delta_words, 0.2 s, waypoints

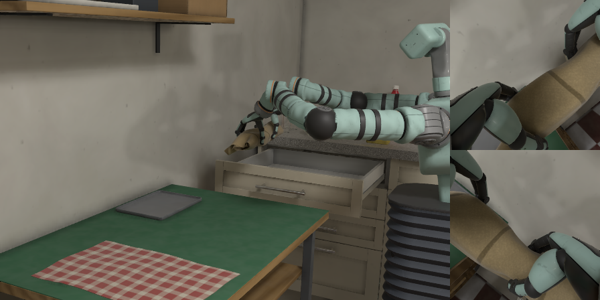R 157 350 1995, -8 98 -16, -89 0 46, 35, tips 12 15 104, 18 60 105, 4 64 104. L 100 350 1884, 8 98 16, 89 0 -46, 56, tips 12 -3 105, 18 -71 105, 4 -72 105. Base. Camera 1369, 1 20 98, 100 -3 0

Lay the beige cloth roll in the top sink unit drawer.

R right 1 up 1 tipaway 0 close 15t502516497i500487497m500500500 L up 1 tipaway 0 close 15t502481499i499514499m500500500 B501496500
